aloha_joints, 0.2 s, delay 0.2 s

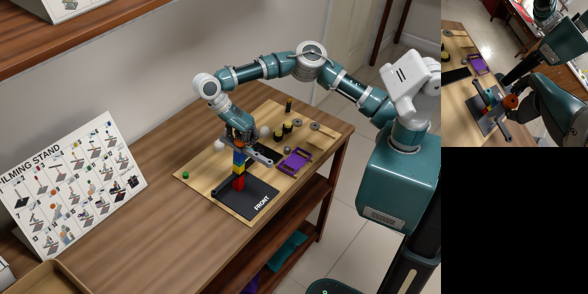R joints 108 7 -107 63 136 -115 -141, 503 12 247, 0 1 -100, -96 -30 0, 37, tips 15 20 125, 24 73 125, 7 73 125, -10 40 66, -21 39 60. Torso joints 661. Base. Camera 53 933 1179, 36 -63 -69, -87 -50 1
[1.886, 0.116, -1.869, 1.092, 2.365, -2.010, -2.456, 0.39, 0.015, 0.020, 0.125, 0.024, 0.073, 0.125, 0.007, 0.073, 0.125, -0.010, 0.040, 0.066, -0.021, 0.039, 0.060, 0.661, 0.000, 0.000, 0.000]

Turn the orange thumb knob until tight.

[1.959, 0.058, -1.993, 1.104, 2.363, -2.011, -2.700, 0.15, 0.016, 0.039, 0.121, 0.023, 0.064, 0.124, 0.006, 0.064, 0.123, -0.010, 0.040, 0.063, -0.021, 0.039, 0.057, 0.660, 0.000, 0.000, 0.000]
